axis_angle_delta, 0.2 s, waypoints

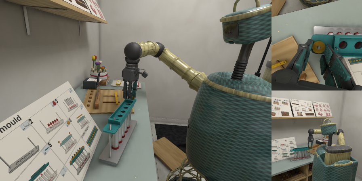R 531 56 173, 1 1 -100, 19 98 1, 29. Base. Camera 282 745 474, 28 -89 -35, -94 -33 8

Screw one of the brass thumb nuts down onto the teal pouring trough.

position: -0.4 -0.6 0.2; rotation: 0.00 0.00 -1.00 26.5; gripper: 2.5
base: 0.0 0.0 0.0
